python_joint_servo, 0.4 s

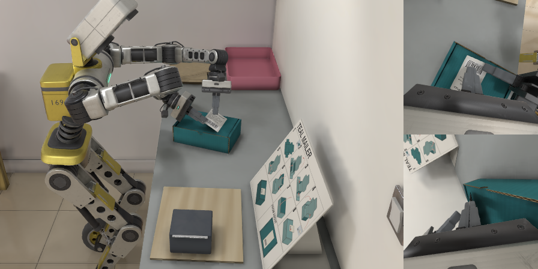R joints 107 -2 -119 110 52 -103 48, 464 -33 112, 81 -37 -45, -41 19 -89, 0. L joints 85 14 -71 70 96 -87 136, 512 -22 143, -7 -41 -91, -99 15 0, 0. Torso joints 331. Base. Camera 380 -1558 1001, 4 85 -53, 100 -5 0
right.servo_j([1.867, -0.027, -2.082, 1.918, 0.915, -1.794, 0.839])
right.gripper.move(0.000)
left.servo_j([1.480, 0.247, -1.243, 1.215, 1.684, -1.515, 2.376])
left.gripper.move(0.000)
torso.move(0.331)
base.move(0.000, 0.000, 0.000)

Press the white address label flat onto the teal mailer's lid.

right.servo_j([1.866, -0.026, -2.083, 1.919, 0.913, -1.792, 0.839])
left.servo_j([1.479, 0.174, -1.250, 1.167, 1.662, -1.495, 2.395])
